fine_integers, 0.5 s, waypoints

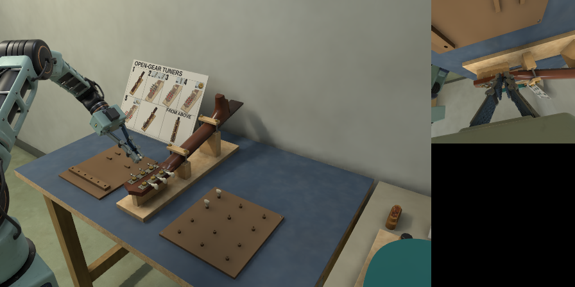R 508 225 98, 8 -77 -63, 99 10 1, 7. Base. Camera -5 -602 672, 64 59 -50, 67 -74 -2
50783,22461,9765,15958,17607,-7474,726,0,0,0

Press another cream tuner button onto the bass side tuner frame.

50803,21493,8389,15826,17488,-7595,36,-4,-1,-1
